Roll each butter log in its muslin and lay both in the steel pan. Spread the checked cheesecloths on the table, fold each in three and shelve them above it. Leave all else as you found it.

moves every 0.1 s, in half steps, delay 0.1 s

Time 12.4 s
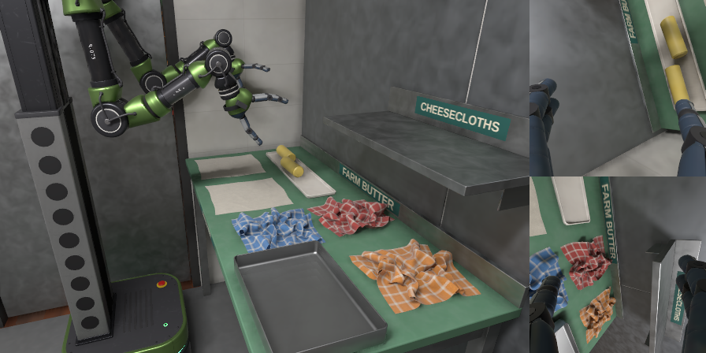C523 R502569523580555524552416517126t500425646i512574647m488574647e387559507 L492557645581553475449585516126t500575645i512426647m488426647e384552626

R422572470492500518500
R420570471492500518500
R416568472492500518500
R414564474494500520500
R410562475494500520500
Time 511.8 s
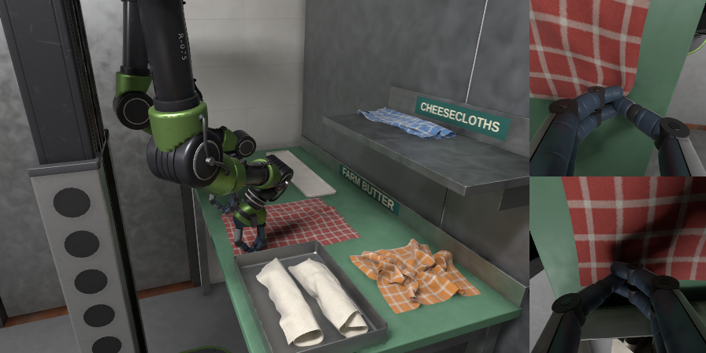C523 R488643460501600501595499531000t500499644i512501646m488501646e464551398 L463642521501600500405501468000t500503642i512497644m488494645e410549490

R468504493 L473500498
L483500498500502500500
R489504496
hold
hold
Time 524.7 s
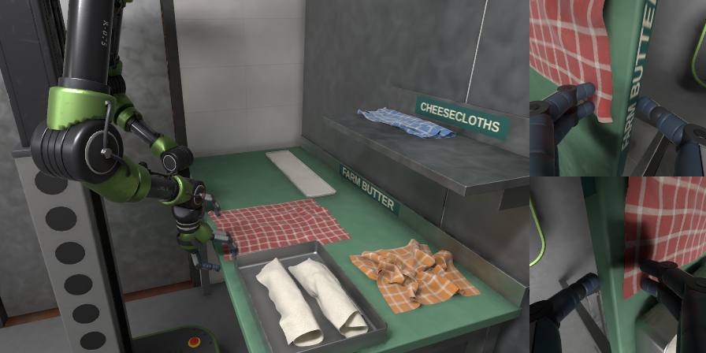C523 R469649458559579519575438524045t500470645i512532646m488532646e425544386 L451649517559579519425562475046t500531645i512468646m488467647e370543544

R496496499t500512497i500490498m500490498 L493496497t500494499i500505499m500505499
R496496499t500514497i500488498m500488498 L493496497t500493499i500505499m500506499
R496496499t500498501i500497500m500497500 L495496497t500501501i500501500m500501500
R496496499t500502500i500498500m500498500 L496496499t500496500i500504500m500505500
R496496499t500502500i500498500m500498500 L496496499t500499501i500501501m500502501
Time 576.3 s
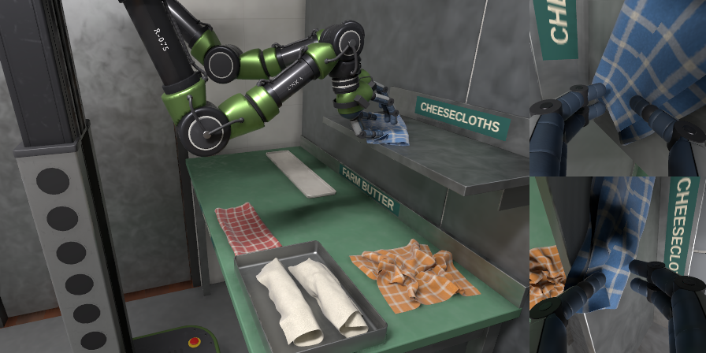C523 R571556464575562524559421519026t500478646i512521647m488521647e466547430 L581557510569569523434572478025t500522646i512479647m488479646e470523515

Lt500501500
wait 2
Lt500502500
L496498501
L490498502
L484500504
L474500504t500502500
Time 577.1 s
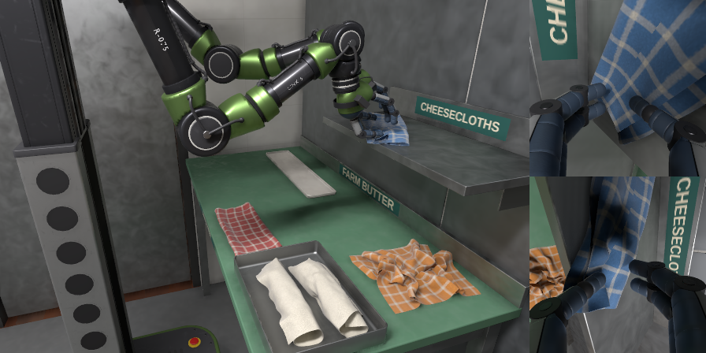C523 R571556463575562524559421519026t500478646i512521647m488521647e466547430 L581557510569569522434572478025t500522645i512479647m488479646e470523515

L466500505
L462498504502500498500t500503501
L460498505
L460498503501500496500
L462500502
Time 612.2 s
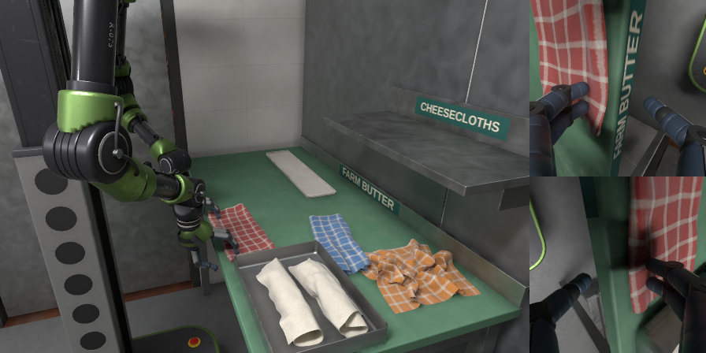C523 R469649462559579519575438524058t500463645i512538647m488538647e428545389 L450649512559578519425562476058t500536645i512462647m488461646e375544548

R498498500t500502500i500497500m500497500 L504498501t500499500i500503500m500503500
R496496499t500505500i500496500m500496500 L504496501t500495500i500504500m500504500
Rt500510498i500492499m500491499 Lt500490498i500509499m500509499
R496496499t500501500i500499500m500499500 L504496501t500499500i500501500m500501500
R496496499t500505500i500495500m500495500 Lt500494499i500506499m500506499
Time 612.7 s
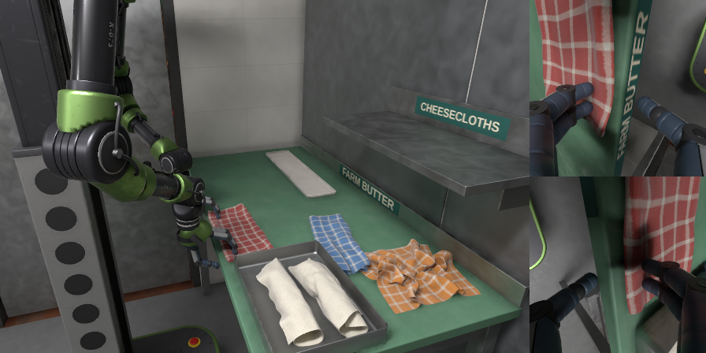C523 R468649462559579519575438524046t500470645i512533646m488534646e428545388 L451649512559578519425562476045t500528644i512467646m488466646e375544547

R496496499t500504500i500496500m500496500 L502498502t500503501i500503500m500503500
Rt500505499i500495499m500495499 L500498500t500500501i500505500m500504500
R496496499t500505499i500496499m500496499 L498496500m500504501
Ri500496500m500496500 L496496499t500501500i500505500m500504500
R496496499m500497500 L496496499m500505500
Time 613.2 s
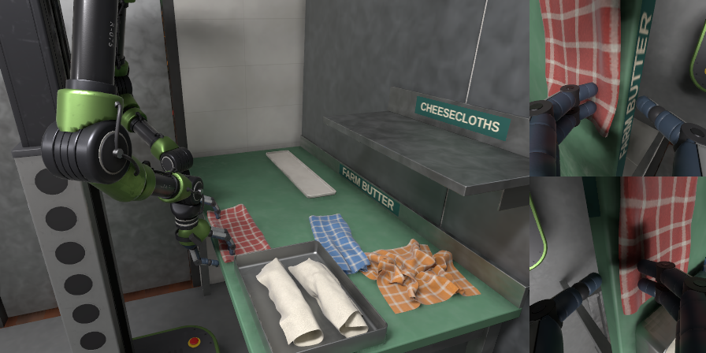C523 R468648461559579519575438525037t500474644i512529646m488529646e428545387 L452648512559579519425562476042t500529645i512470646m488469647e375544547

R496496499t500503500i500497500m500497500 L496498499i500505500m500505500
R496496499t500503500i500497500m500497500 L496498499m500505500
R496496499t500504500i500497500m500497500 L496498499i500505500m500505500
R496496499t500504499i500496499m500496499 L495496497t500499500i500501500m500501500
R496496499t500503500i500497500m500497500 L495496497t500493499i500505499m500505499
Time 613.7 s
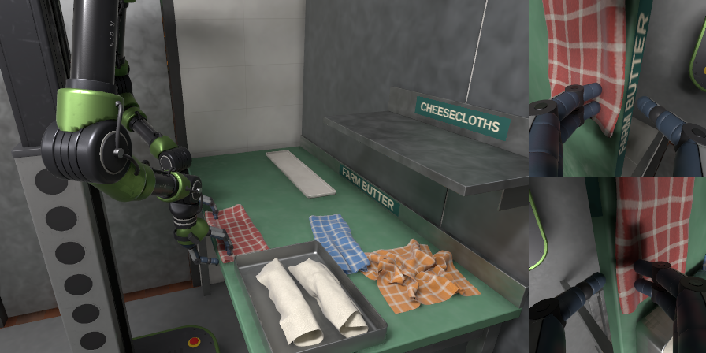C523 R467647461559579519575438524029t500478644i512525646m488525646e429544386 L451647512559579519425562476038t500530645i512475647m488474647e374544548

R496496499t500503500i500497500m500497500 L495496497t500497501i500504500m500504500
R496496499t500503500i500497500 L496496499t500491501i500505500m500505500
R496498499t500504499i500496499m500496499 L496498499t500496500i500504500m500505500
R495498497t500505499i500496499m500496499 L496498499t500495500i500505500m500505500
R495496497t500505498i500495499m500495499 L496498499t500497500i500502500m500503500
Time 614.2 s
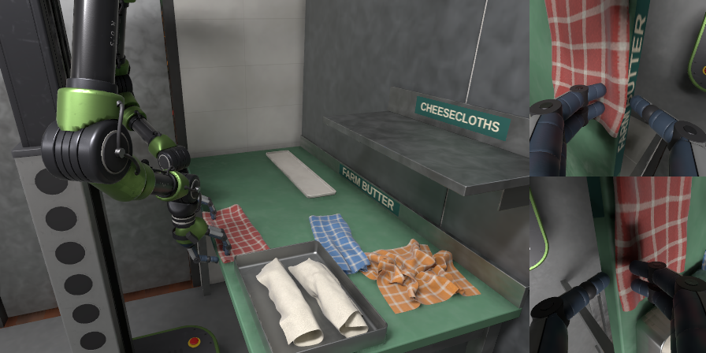C523 R466647461559579519575438524020t500483644i512520645m488521645e429544385 L450647512559579519425562476026t500522645i512479647m488479647e374543550

R495496497t500505499m500496500 L494496499t500493498i500505498m500505498
R494496499t500505499i500495500m500495500 Lt500497500i500504500m500504500
R494496499t500505499i500496499m500495499 L495496497t500495500i500505500m500505500
Rt500506499i500495499m500495499 L495496497
R496496499t500506499i500494499m500494499 Lt500496500i500505500m500505500
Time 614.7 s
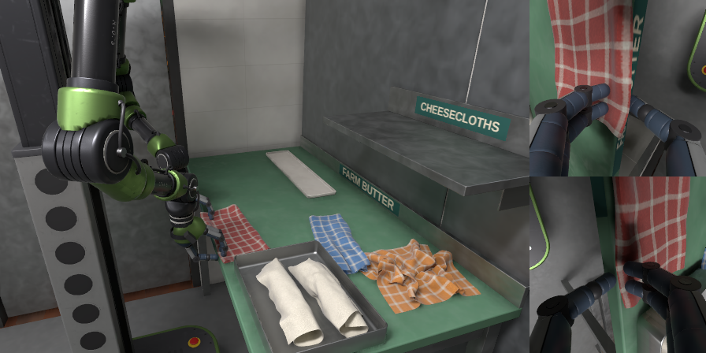C523 R465646460559579519575438525006t500490642i512514644m488514644e430544384 L449646511559579519425562476015t500516645i512484647m488483647e374543551

R496496499t500495503i500502502m500502502 L496498499t500496500i500505500m500506500
R496496499t500491504i500501503m500500503 L496496499t500496500i500506500
R496496499i500500502m500499502 L494496499t500496500i500506499m500506499
Ri500497501m500497501 Lt500495500i500507499m500507499
R498498498i500495500m500495500 Lt500495500i500507499m500507499
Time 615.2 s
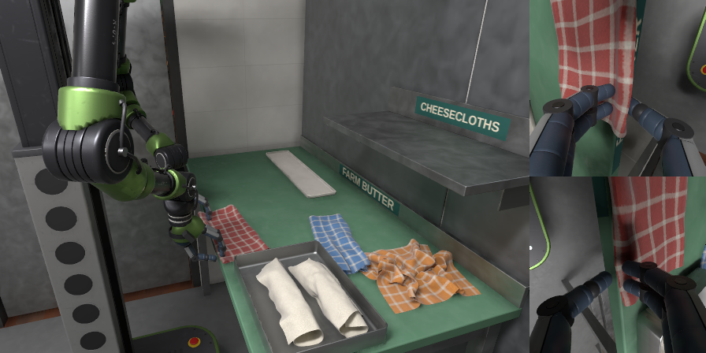C523 R464645460559579519575438524010t500485645i512513647m488512647e431543383 L448645511559579519425562476004t500510645i512489647m488488647e374542552

Ri500495500m500495500 Lt500495500
Ri500495500m500494500 Lt500495500i500507499m500507499
Ri500495500m500494500 Lt500494500i500502499m500502499
Ri500494500m500493499 Lt500495498i500506498m500506498
Ri500493499m500494499 Lt500492496i500509497m500509497
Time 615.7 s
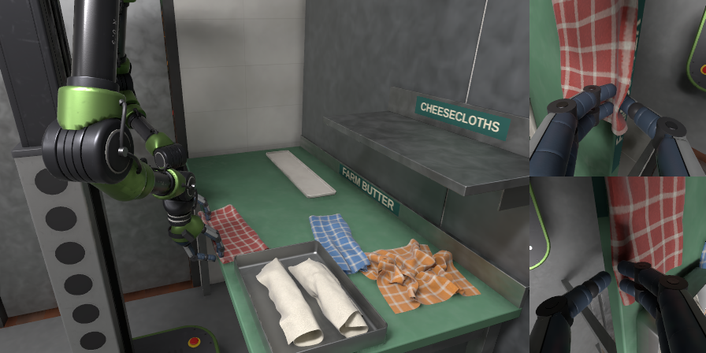C523 R464644460559578519575438524007t500484646i512508648m488508648e431543383 L447645511559578519425562476000t500506647i512490648m488489648e374542553

Ri500492499m500497499
Rt500506498i500493497m500492497
Rt500513495i500488494m500487494
Rt500520491i500482490m500482491
Rt500517491i500482490m500481490
Rt500511494
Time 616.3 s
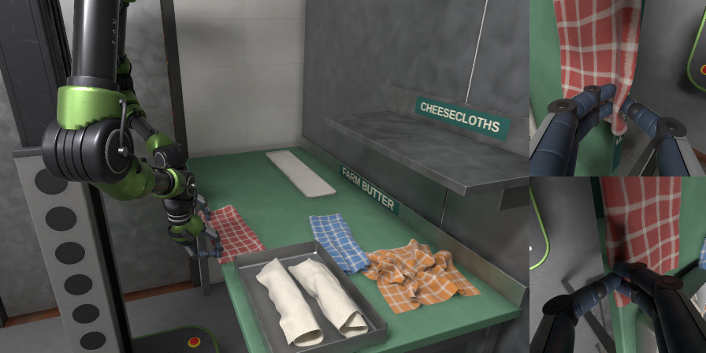C523 R464644460559578519574438524000t500495641i512503646m488503646e431543383 L447645511559578519425562476000t500506646i512491648m488490648e374542553

hold
Ri500485493
hold
Rt500510495m500484492
R497502497t500506498i500490495m500489495
R495498497t500497502i500501499m500501499
R495494497t500491504i500510500m500510500
R494488499t500491504i500510501
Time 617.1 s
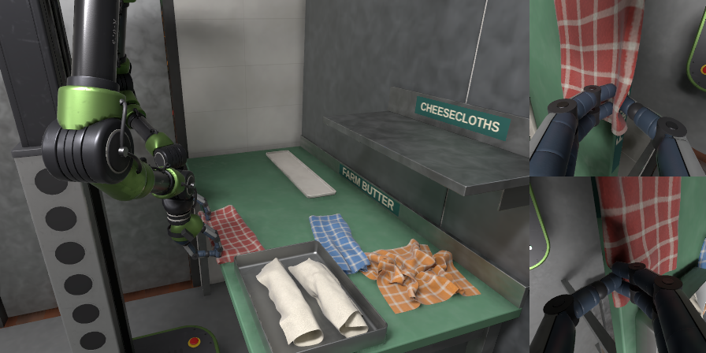C523 R463644460559578519575438524000t500495642i512502646m488502646e431543382 L448645511559578519425562476000t500506646i512491648m488490648e374542553

R494486499t500490503i500512501m500512501
R494486499t500495501i500506501m500506501
Rt500494500i500507500m500507500
R502496502i500504500m500504500
R504500501t500494500i500506500m500506500
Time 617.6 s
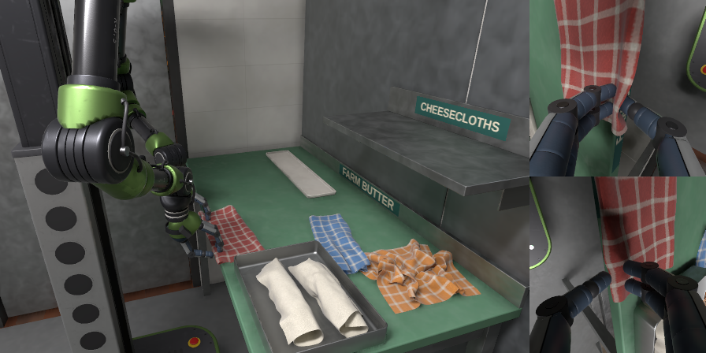C523 R462641460559579519575438524014t500484645i512515646m488515646e432542381 L448645511559578519425562476000t500506646i512491648m488490648e374542553

R507502503
R507502503t500495500i500505500m500505500
R509504502t500496500i500504500m500504500
R507504503t500495500i500505500m500505500
R507504503i500504500m500504500
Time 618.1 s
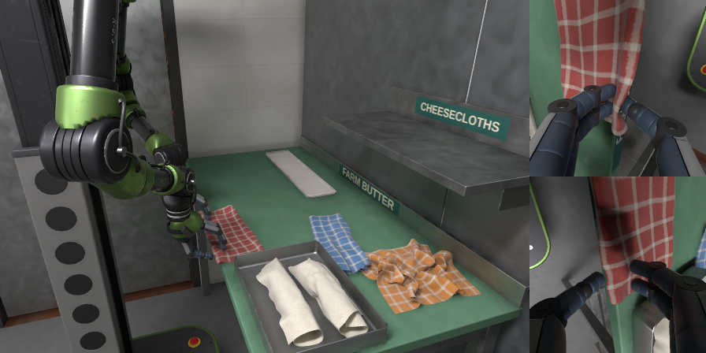C523 R463642460559579519575438524029t500476645i512522646m488522646e431542381 L448645511559578519425562476000t500506646i512491648m488490648e374542553

R509510502t500497500i500503500m500503500
R509518502t500498500i500503500m500503500
R509526504i500502500m500502500
R509528504
R507522503
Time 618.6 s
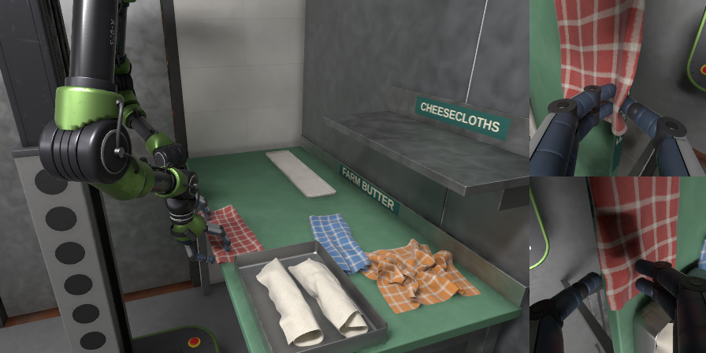C523 R465645461559579519575438525038t500472646i512527647m488527647e430543384 L448645511559578519425562476000t500506646i512491648m488490648e374542553

hold
hold
hold
hold
R500498502t500502500i500499500m500499500
R502498502t500506498i500495499m500495499
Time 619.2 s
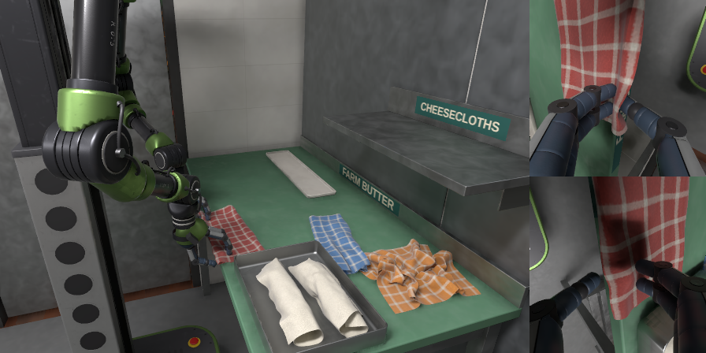C523 R466647461559579519575438524039t500472646i512528647m488528647e429544386 L448645511559578519425562476000t500506646i512491648m488490648e374542553

R505496503t500502500i500499500m500498500
Rt500508498i500494499m500494499
Rt500501501i500498501m500498501
R498498498t500503500i500497500m500497500
R496496499t500509497i500492498m500492498
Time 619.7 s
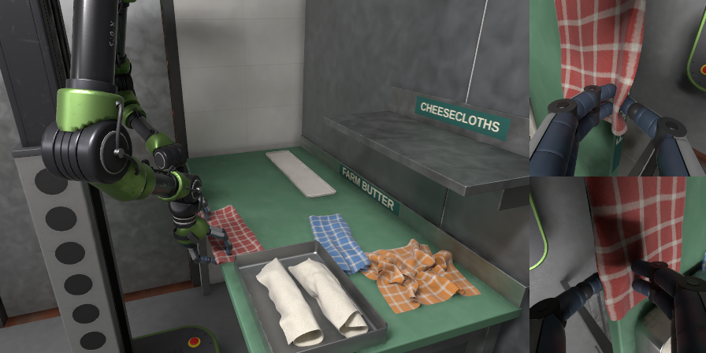C523 R467647461559579519575438524028t500478645i512523646m488523646e429544386 L448645511559578519425562476000t500506646i512491648m488490648e374542553

Rt500512496i500490497m500490497
R496496499t500516494i500487496m500487496
Rt500508497i500493498m500492498
R498498498t500503500i500497500m500497500
R498498498t500497503i500502502m500502502
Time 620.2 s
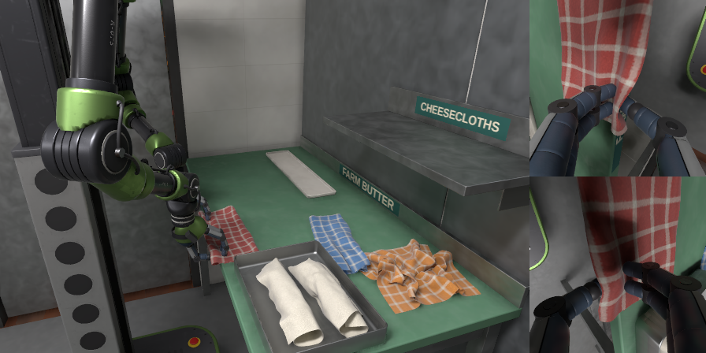C523 R466646461559579519575438524008t500488641i512514644m488514644e430544385 L447645511559578519425562476000t500506646i512491648m488490648e374542553

R498498498m500501501
R498498498t500499501i500500501m500500501
R498498498t500502500i500498500m500498500
R496496499t500503499i500497499m500497500
R496496499t500504499i500496499m500496499
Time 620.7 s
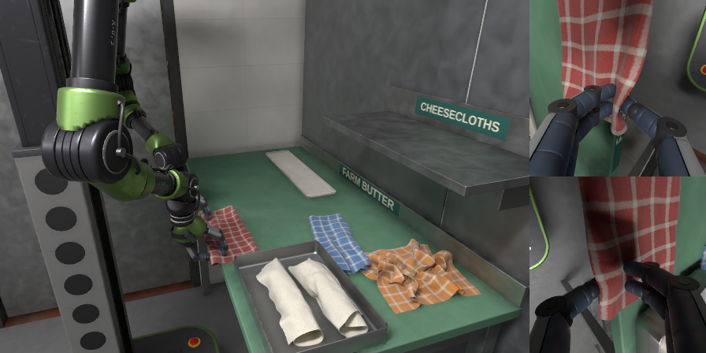C523 R465645461559579519575438524010t500487644i512514646m488514645e430544384 L447645511559578519425562476000t500506646i512491648m488490648e374542553

R496496499t500504499i500496499m500496499
Rt500505499i500496499m500496499
R496498499t500505498i500496499m500496499
R496498499t500505498i500495499m500496499
R496496499t500505498i500495499m500495499
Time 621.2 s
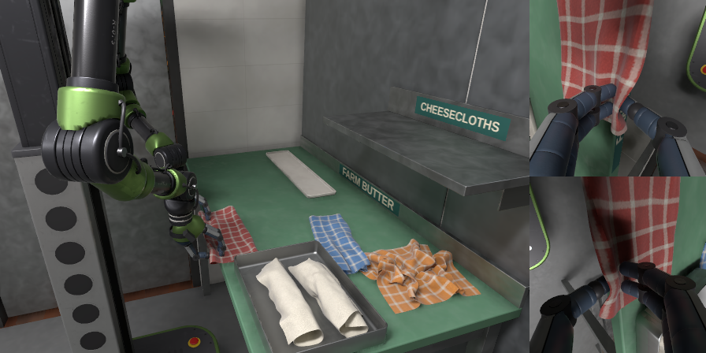C523 R464645460559579519575438524001t500492642i512510644m488510645e431543383 L447645511559578519425562476000t500506646i512491648m488490648e374542553

Rt500505498i500495498m500494498
Rt500506498i500494498m500494498
Rt500507498i500494498m500493498
Rt500507497i500494498
Rt500508496i500493497m500492497
Rt500509495i500492497m500491496
Rt500510495i500491497m500490496
hold
Rt500511494i500490496m500489495
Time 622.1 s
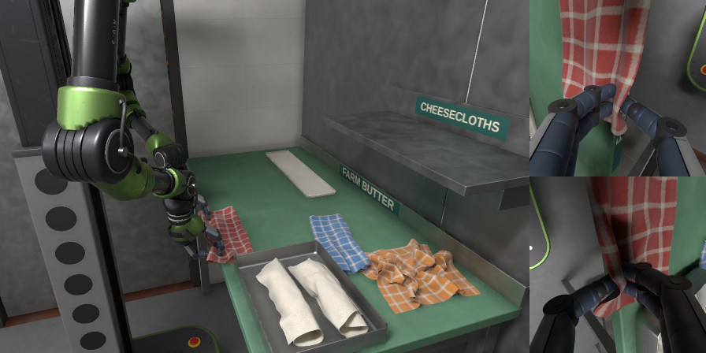C523 R464644460559579519575438524000t500494642i512507644m488508645e431543383 L447645511559578519425562476000t500506646i512491648m488490648e374542553

Rt500512494m500488495
Rt500513493i500489495
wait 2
R502488500 L502488502500498500500
R506470501502500498500 L507470503502498498500
R513446503503500493500m500488495 L513446503501500496500
R520430506504500491500 L518428506502500491500t500493497i500507497m500507497
R526420508504500489500 L522418507504500489500t500492497i500507497m500507497
R529418510503500487500 L526416508505500487500t500491496i500508496
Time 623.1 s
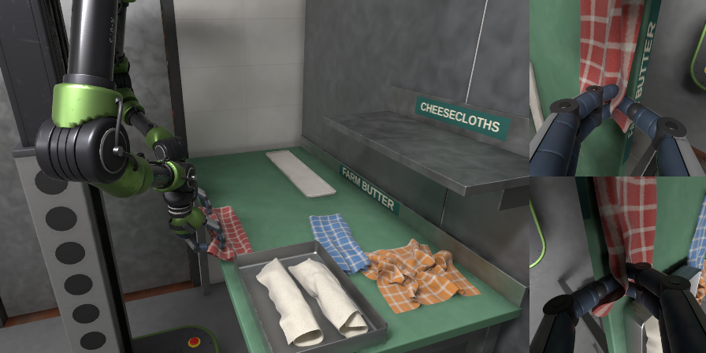C523 R466637461561577520573436524000t500494642i512507644m488507645e430542380 L449637512561577519427564476000t500506646i512493648m488493648e371541554

R533418511505500485500 L533418511505500487500m500508496
R540420512505500485500 L538420512505500485500t500490495i500509496m500509496
R543420511505500485500 L542420513505500485500t500489495i500510496
R546422512505500485500 L544422513507498484500t500488494i500510495m500510495
R546422514504500483500 L546422514507498484500i500511495m500511495
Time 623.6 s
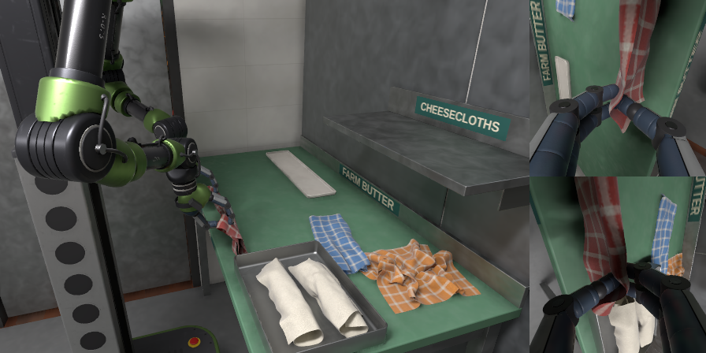C523 R473619463568570522567429522000t500494642i512507644m488507645e426539376 L456619514568570521433571478000t500505646i512493647m488493647e366538555

R546422512504502483500 L548422514507500484500t500487494i500512495
R546422512505502485500 L548422514505500485500t500486493m500512495
R546422512505500485500 L546422514505500485500i500513494m500513494
R546422512505500487500 L546424514505500487500t500485492
R546422512503500487500 L546424514505500487500t500484491i500514493m500514493
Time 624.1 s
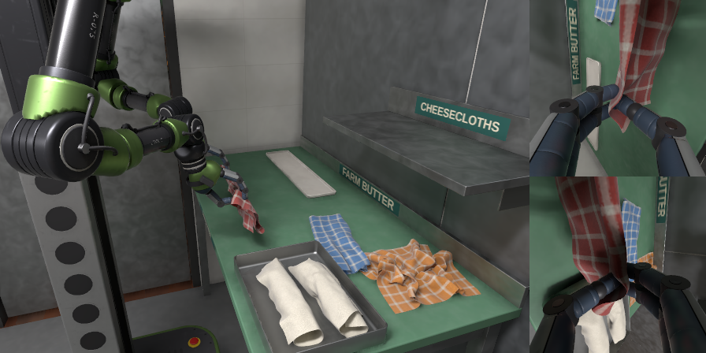C523 R483602466575561525558421519000t500494642i512507644m488507645e421539377 L467603517575562524442579481000t500505645i512493647m488493647e363538551

R546422514503500487500 L546422514505500487500t500483491i500515493
R546424514503500487500 L546422514503498487500m500515493
R546424514503500487500 L546424514503498487500t500482490i500516492m500516492
R548424512503502487500 L546424514505500487500t500481489
R548424514505502487500 L546424514505500487500t500480489i500517492m500517492
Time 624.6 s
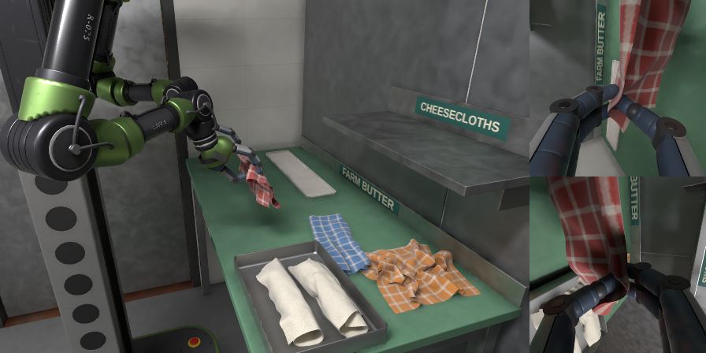C523 R493586469580554526551416517000t500494642i512507644m488507645e417540381 L477586520580554526449584483000t500505645i512494647m488493647e363539546

R548424514505500487500 L546424514506500488500t500480488i500518491
R548424514505500487500 L549424516506500488500t500479488m500518491
R548424514503500487500 L549424516505500487500
R548424514503500487500 L549424516505500487500
R548426514503500487500 L549426516503498487500
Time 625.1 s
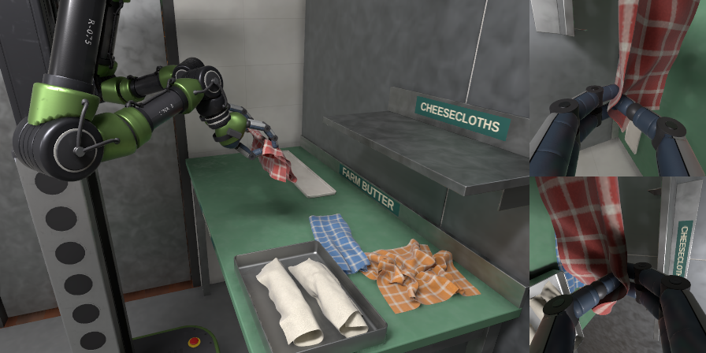C523 R504569472585545528543411514000t500494642i512507644m488507645e416543389 L487569523585545527457589486000t500504645i512494647m488493647e368543539

R549426516503500487500 L551426515503498487500
R551426515504502489500 L549426516504498489500
R551424515504502489500 L549426516504500489500
R551426515504500489500 L551426517504500489500
R551426515504500489500 L551428517504500489500
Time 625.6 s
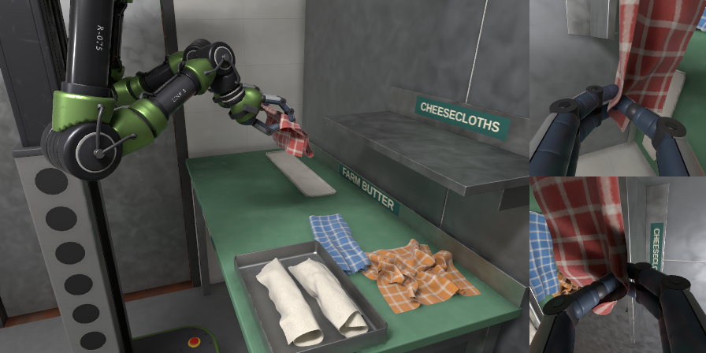C523 R514553476588537529535407511000t500495642i512507644m488507645e421547399 L498553526588537529465593488000t500504645i512494647m488493647e377547533

R551428515504500489500 L551426517504500489500
R553428515504500489500 L551426517504500489500
R551430515504500489500 L549428518504500489500
R544438515502500489500 L542440515504500491500
R533452511502502491500 L531454511505500493500
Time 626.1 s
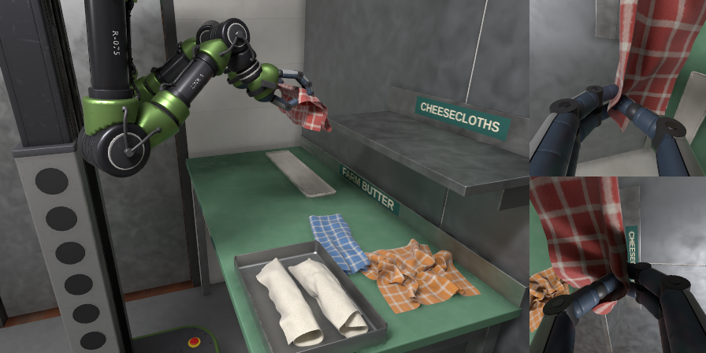C523 R526538479591529530528404509000t500495642i512507644m488507645e429550412 L509538530591529529472596490000t500504645i512494647m488493647e392550528

R518470506 L518472506
hold
L498494500500498498500
hold
hold
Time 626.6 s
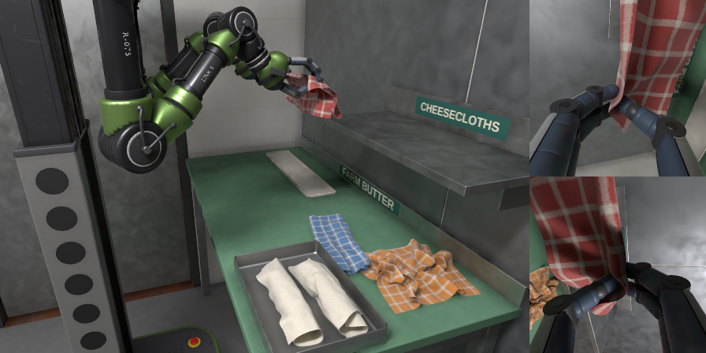C523 R530531481592526529525403508000t500495642i512507644m488507645e434551417 L514532532592526530475597492000t500504645i512494647m488493647e398551527

hold
hold
hold
B502496500
B507486500
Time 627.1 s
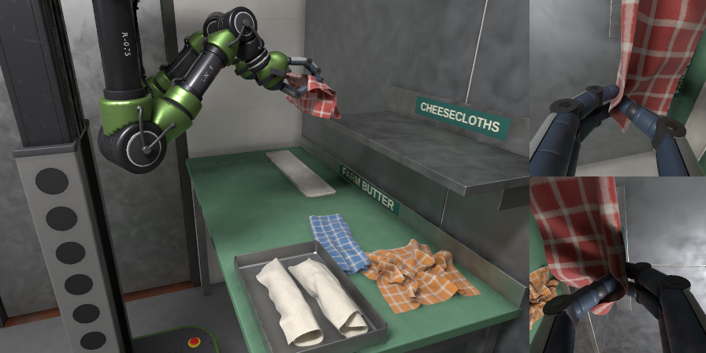C523 R530531481592526529524403508000t500495642i512507644m488507645e434551417 L514532532592526530476597492000t500504645i512494647m488493647e398551527

B515472500
B521460500
L513500485 B525453500
B525452500
B522458500
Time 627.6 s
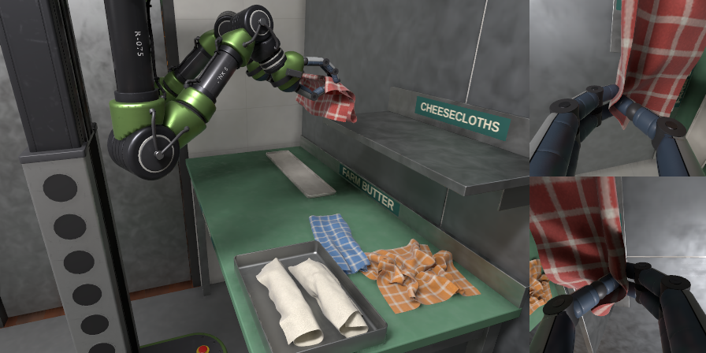C523 R542531469592525529524403508000t500495642i512507644m488507645e446551405 L525531520592526530476597492000t500504645i512494647m488493647e411551515

B516470500
B508486500
hold
hold
hold
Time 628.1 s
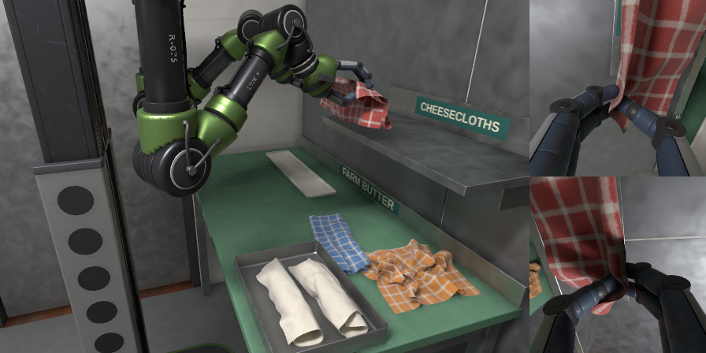C523 R554532457592526530525403508000t500495642i512507644m488507645e457551394 L538532508592526530475597492000t500504645i512494647m488493647e420551504

hold
hold
hold
hold
hold
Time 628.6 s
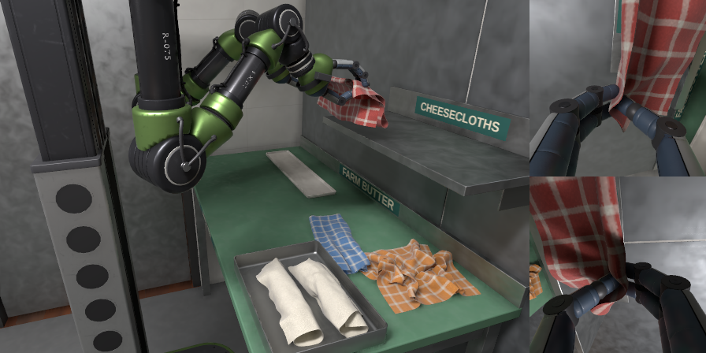C523 R554531458592526529525403508000t500495642i512507644m488507645e457551395 L537532509592526530475597492000t500504645i512494647m488493647e421551505

hold
hold
hold
hold
hold
